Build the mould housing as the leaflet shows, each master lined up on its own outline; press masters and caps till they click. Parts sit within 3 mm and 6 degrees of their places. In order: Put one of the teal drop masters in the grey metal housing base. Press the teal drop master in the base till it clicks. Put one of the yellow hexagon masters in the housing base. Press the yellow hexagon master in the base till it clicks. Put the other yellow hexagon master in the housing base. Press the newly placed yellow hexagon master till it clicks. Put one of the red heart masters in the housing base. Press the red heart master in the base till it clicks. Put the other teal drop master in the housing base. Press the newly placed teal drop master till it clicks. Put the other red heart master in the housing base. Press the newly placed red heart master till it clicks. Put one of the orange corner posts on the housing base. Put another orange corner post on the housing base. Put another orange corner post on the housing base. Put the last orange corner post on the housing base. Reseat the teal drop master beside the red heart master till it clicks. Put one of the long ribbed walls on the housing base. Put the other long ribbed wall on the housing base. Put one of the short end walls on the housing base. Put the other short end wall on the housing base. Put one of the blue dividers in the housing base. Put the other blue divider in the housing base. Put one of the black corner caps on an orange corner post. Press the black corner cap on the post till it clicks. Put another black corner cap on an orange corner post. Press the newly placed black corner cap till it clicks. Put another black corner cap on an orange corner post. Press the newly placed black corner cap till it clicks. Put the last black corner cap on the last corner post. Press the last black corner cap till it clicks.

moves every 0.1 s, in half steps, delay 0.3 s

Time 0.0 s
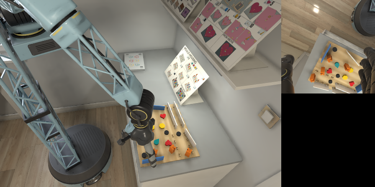C546 R506677337500600500441500580152t500408676i530590678m500590678r470590678e433518355

hold
Ri500503499r500503499
Ri500513494r500513494
Ri500520490r500520490
Ri500527483r500527483
Ri500521485r500521485
Ri500513489r500513489
Ri500507494r500507494
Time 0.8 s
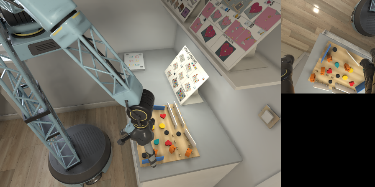C546 R506677337500600500441500580152t500408676i530606671m500590678r470606671e433518355

hold
hold
R500504500
R500512500e500512500
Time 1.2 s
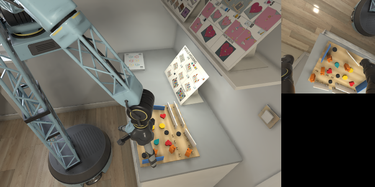C546 R506677337500600500441500580152t500407676i530623658m500590678r470623658e433518355

R500526500e500526500
R500538502e500538500
R500548502e502546498
R500550500e502548498
R500546500e502546500
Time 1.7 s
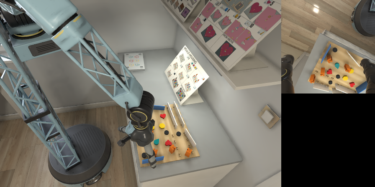C546 R506678336500600500441500580152t500407676i530625657m500590678r470625657e434521355

R500544500e500544500
R498542502e500542500
R498540500e500540500
R500540500e500540502
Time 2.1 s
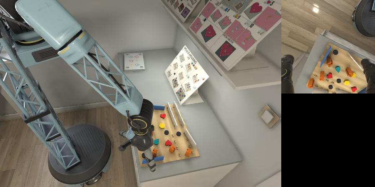C546 R506689336500600501441499580152t500407676i530625657m500590678r470625657e434530354

R500542500e500544502
R500546502e500546500
R500544500e500544500
R500542500e500542500
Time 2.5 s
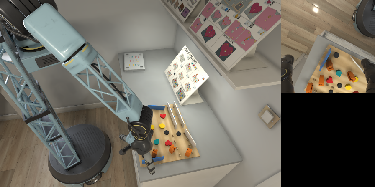C546 R506698336500600501441500580152t500407676i530625657m500590678r470625657e434539354

R500540500e498542500
R500542502e500544500
R500542500e500544500
R500536500e498538502
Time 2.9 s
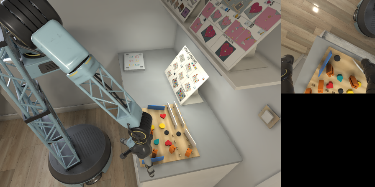C546 R506707336500600501441500580152t500407676i530625657m500590678r470625657e434548354

R500524500e496528501
hold
hold
hold
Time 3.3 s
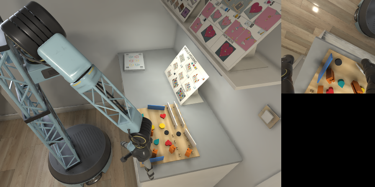C546 R506715337500600500441500580152t500407676i530625657m500590678r470625657e434557354

hold
hold
hold
hold
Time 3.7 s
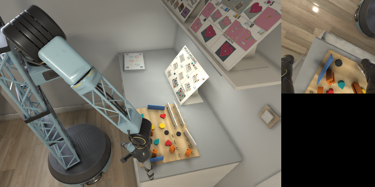C546 R506716337500600500441500580152t500407676i530625657m500590678r470625657e433558355

Re498502502
Re495504503
Re493506503
Re491506502
R500498500e491508504
Re488510506
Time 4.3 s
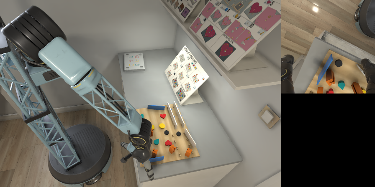C546 R506717337500600500441500580152t500407676i530625657m500590678r470625657e433559355

Re488512508
R500498502e486514507
Re484514507
Re484516507
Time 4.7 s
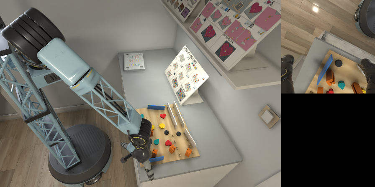C546 R506716336500600500441500581152t500407676i530625657m500590678r470625657e431560356

Re484518507
Re484518509
Re484518509
Re486518509
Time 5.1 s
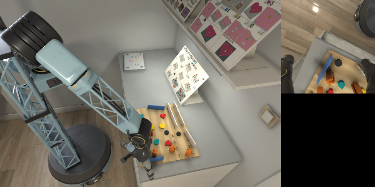C546 R506716337500600500441500580152t500407676i530625657m500590678r470625657e428563357

Re486518509
Re486520509
R500500500e486520509
Re486520509
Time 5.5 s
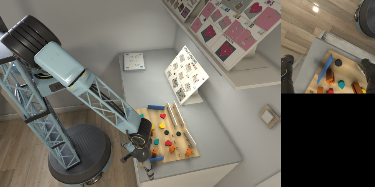C546 R506716337500600500441500580152t500407676i530625657m500590678r470625657e425566359

Re486520509
Re486520509
Re490518506
Re493512505
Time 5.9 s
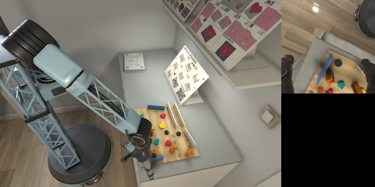C546 R506716337500600500441500580152t500407676i530625657m500590678r470625657e422570361

R502502500e495510503
Re498508502
hold
hold
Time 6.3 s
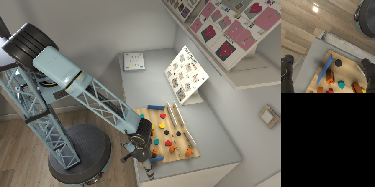C546 R505716336500600500441500580152t500407676i530625657m500590678r470625657e420573363

hold
R500500502
R498496508t500504500m500496500
R498492516t500507500m500493500
R500494529t500510500m500491500
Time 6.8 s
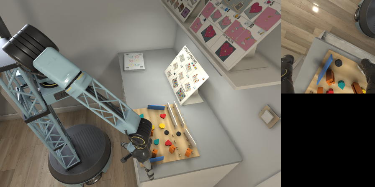C546 R506716337500600500441500580152t500407676i530625657m500590678r470625657e419574363

R501498539t500510499m500490499
R502500544t500509499m500490499
R500500545t500508500m500490500
R498500545t500507500m500490500
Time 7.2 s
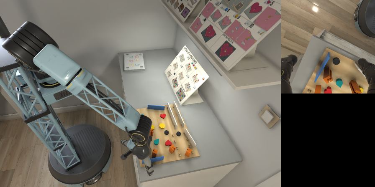C546 R505716341500600500441500580141t500416676i530625657m500581679r470625657e419573364

R500500545500498500500t500506500m500490500
R502498546t500507500m500489500
R502500546t500507500m500489500
R500500545t500508499m500489500
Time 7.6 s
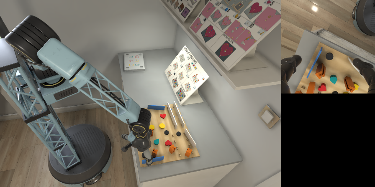C546 R505716348500600500441500580121t500425676i530625657m500570678r470625657e421570368

R500500545t500508500m500489500
R500498545t500509500m500489498
R500498545t500509500m500488492
R500500545t500509500m500488487
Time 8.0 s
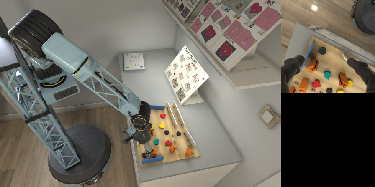C546 R506716359500600500440500580097t500434676i530625657m500554678r470625657e422567372

R500500545502498500500t500509500m500490485
R500500545t500509499m500491490
R500500545t500510495m500496495
R502500546t500511490m500497499
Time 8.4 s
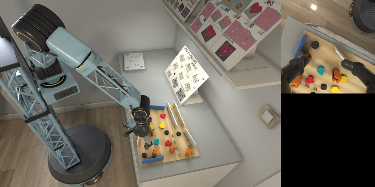C546 R506715368500600500440500580071t500444676i530625657m500538667r470625657e424564377

R500502545t500511486
R500502545t500510486
R500502545500498500500t500508493m500497499
R500502545t500505502i500495504m500488495r500495504
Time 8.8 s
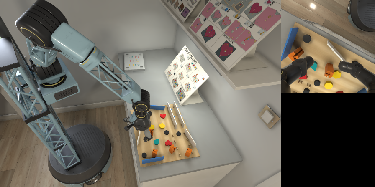C546 R506715377500600500439500579051t500457669i530625657m500532660r470625657e425563380

R500502545t500496502i500500501m500501500r500500501
R500502543t500499498m500504501
R500502545t500501497
R500504545t500503498i500499501m500494498r500499501
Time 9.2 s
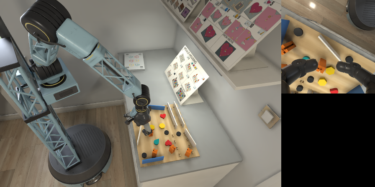C546 R506716386500600500439500579035t500466661i530623658m500525658r470623658e427561385

R500504545t500508498i500493506m500484494r500493506
R500506545t500500499i500501499m500502501r500501499
R500506543t500500499m500507503
R500506543500498500500t500498500
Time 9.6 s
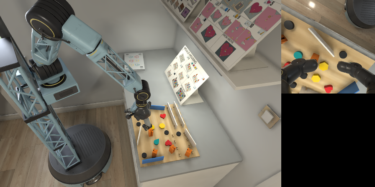C546 R506717395500600500439500579036t500466658i530623658m500526658r470623658e430560389

R500506543m500504501
R500508545
R500508545
R500508543
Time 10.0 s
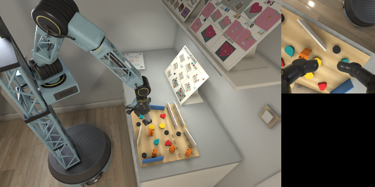C546 R506718403500600500438500579038t500468658i530624657m500529660r470624657e432559394

R500510543
R500512543
R500514543
R501516541500498500500
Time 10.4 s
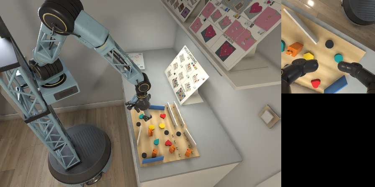C546 R506720413500600500438500579040t500467657i530625657m500530660r470625657e435559398

R499520539
R499524531
R499524522
R502516511
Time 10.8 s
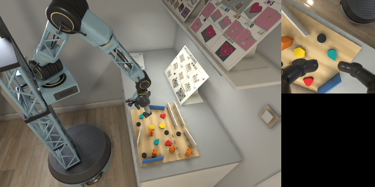C546 R506723421500600500437500578040t500467657i530625657m500530660r470625657e439560403

hold
hold
hold
R498512500
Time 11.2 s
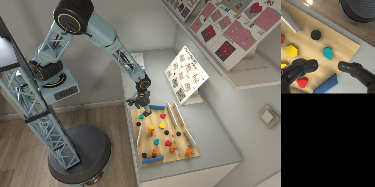C546 R506727425500600500437500578040t500467658i530625657m500530660r470625657e443562405

R498526498
R500548498
R502562498e538540496
R500564500
R498554502
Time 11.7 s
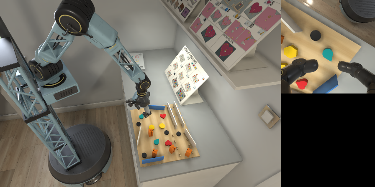C546 R505728425500600500437500578040t500467657i530625657m500530660r470625657e445563405

R498536502
R500522500
R500510500
hold
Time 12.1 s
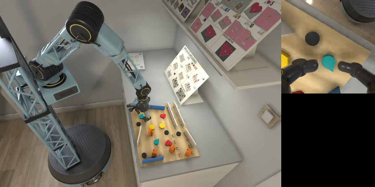C546 R506741425499600500437499578040t500467658i530625657m500530660r470625657e452571405

hold
Rt500505501m500497501
Rt500506501m500496501
Rt500506500m500496501
Rm500496501
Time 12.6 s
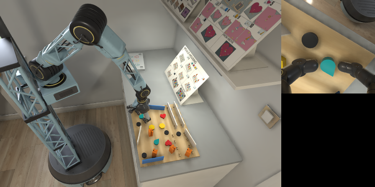C546 R506744425500600500437500578040t500467657i530625657m500530659r470625657e454572406

Rm500496500
Rt500497500m500500501
Rt500499499i500498502m500498499r500498502
Rt500501499i500494505m500495498r500494505
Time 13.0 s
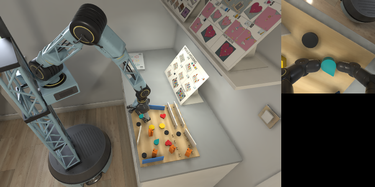C546 R506744425500600500437500578031t500472658i530625657m500527660r470625657e454572406

Rt500503499i500493506r500493506
Rt500504499i500492506m500494499r500492506
Ri500492506r500492506
Ri500492506r500492506
Rt500504499i500492505r500492505
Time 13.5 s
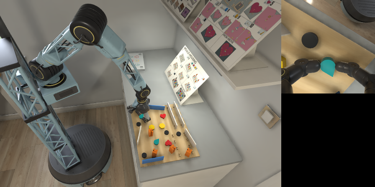C546 R506744425500600500437500578028t500472657i530620661m500524659r470620661e454573406

Ri500492505r500492505
R500494500t500503500i500492505m500496499r500492505
R500484502i500492505m500497499r500492505
R501470515500504500500t500502500i500492505r500492504
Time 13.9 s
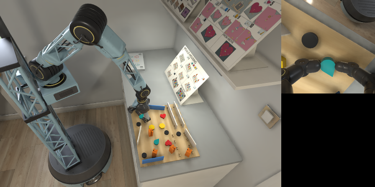C546 R506744425500600500437500578027t500473657i530611667m500524659r470611668e454572406

R498460536500508500500i500495503m500497499r500497501
R496460571500514500500i500500499m500498499r500502499
R493464601500518500500t500502499i500504497r500506497
R492470623500524500500i500505497r500506497
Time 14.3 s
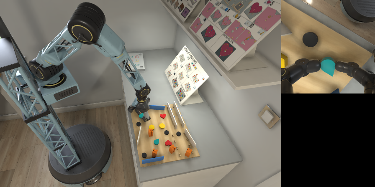C546 R505741426500600501438499578028t500473658i530604672m500524660r470602673e452571406

R490476633502526500500i500505498m500497499
R489482639502526500500r500503498
R488488641502526500500
R488492641502526502500i500501499r500502499
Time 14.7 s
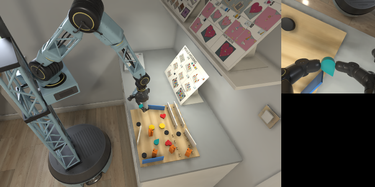C546 R504734441500600501446500584028t500473658i530604671m500524660r470605671e451564419

R489496639502526500500
R491498639502526500500
R488500641502526500500
R489498641502526500500
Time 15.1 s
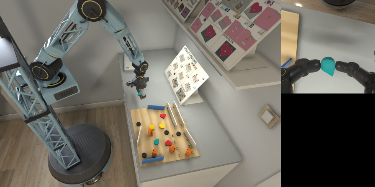C546 R501731472500600501466499594028t500473658i530609669m500524660r470609669e452562439

R489500641502526500500
R488500641502526498500
R489500639502528498500
R489498641502526498500i500501500r500501499
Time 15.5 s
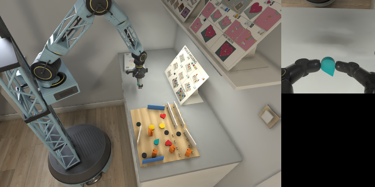C546 R499731497500600502482498598028t500473658i530609668m500524660r470609669e453563459

R489498639502526500500
R488500641502526500500
R491500639502526498500
R489498639502526498500i500501499
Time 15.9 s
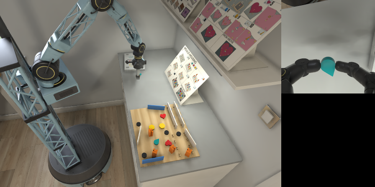C546 R497730529500600503503497600028t500473658i530610668m500524660r470609669e451566479

R488500633502526498500
R490504615502522498500
R492508590502516498500i500499500
R495514556502510498500
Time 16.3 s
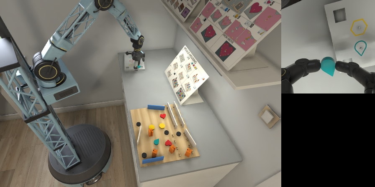C546 R494731557501600503522497597028t500473658i530611668m500524660r470610668e447572497

R498516526
R500514508
hold
hold
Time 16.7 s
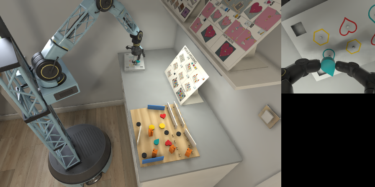C546 R493732576501600504535496594028t500473658i530610668m500524660r470610668e444579510

hold
hold
R497506497
R493514496500496500500t500501499i500501500m500498499r500501500
R493520496i500502499r500502499
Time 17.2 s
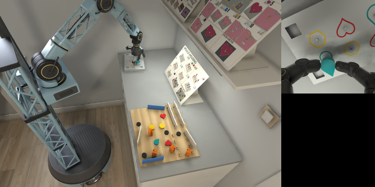C546 R492734577502600504535495594028t500473658i530610668m500524660r470610668e444580511

R497518497500496500500t500501500i500502499r500502499
R498512498i500502498r500502498
R498508500i500503498r500502498
R500506500r500502498
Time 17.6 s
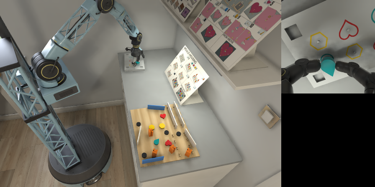C546 R492736577502600504533495594028t500473658i530611667m500525660r470612667e445581511

R500506500r500502499
hold
R500504500i500501499r500501499
hold
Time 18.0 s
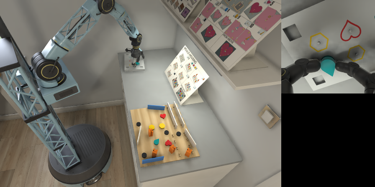C546 R491739577502600504532496595029t500472658i530615665m500524660r470614665e445582512

hold
hold
hold
Rt500501500m500499500
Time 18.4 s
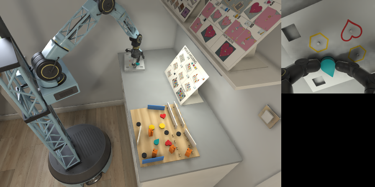C546 R491739577502600504532496595029t500472658i530615664m500524660r470615665e446583512

Rt500501500m500499500
Rt500499500m500501500
hold
Rt500498500m500502500
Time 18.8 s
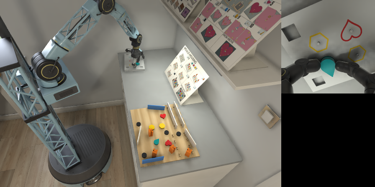C546 R491739577502600504532496595029t500472658i530616664m500525660r470615664e446583512

Rt500498500
Rt500497500i500501499m500503500r500501499
Rt500498500i500505496r500505497
Ri500507495r500507495
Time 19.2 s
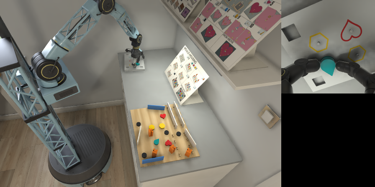C546 R491739577502600504532495595032t500471658i530616664m500526660r470615664e446583512

Ri500506495r500506495
R500496498i500504497
R500490500r500505496
R500482502i500504496r500505496
R503476505502500500500i500502498
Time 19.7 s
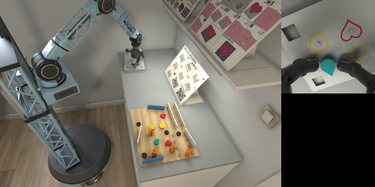C546 R491739577502600504532495595036t500469658i530623658m500529660r470621660e446583512

R508478512504500499500i500502498
R514486522507500497500i500504497
R516496528509500496500
R516502528509500498500i500502498
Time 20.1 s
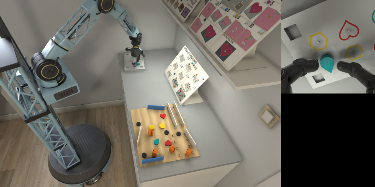C546 R491736577502600505532495595037t500469658i530622659m500529660r470624658e445581511

R510506519507500497500
R504510509
R499514504
R500518500
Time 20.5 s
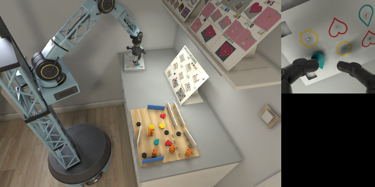C546 R495735582503599510532489594037t500469658i530625656m500529660r470625657e446581510

R500522500
R500528500
R502530502
Rt500498504
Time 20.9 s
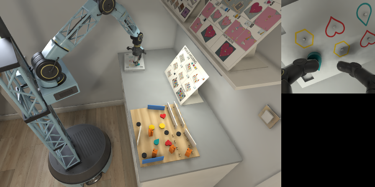C546 R495736583504599511532488594036t500469657i530625656m500529660r470625657e447583511

hold
Rt500497506
Rt500497507
R502520502t500494508m500503500
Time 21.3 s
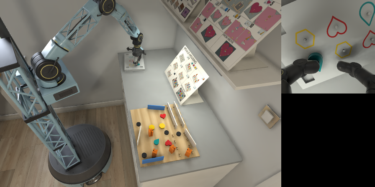C546 R495737583504599510532490594035t500470654i530625656m500529660r470625657e447584512

R502498502t500491509m500504500
R500476498t500490508
R503466478504498499500t500490506
R506462454502494500500t500495502
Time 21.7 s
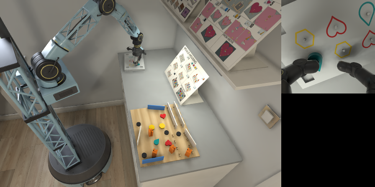C546 R495737583504599509532490594037t500469655i530625656m500530660r470625657e447584512

R511468423500490500500t500502497
R517474399500486502500t500504496
R520480377500484502500
R522484368498482502500t500502498
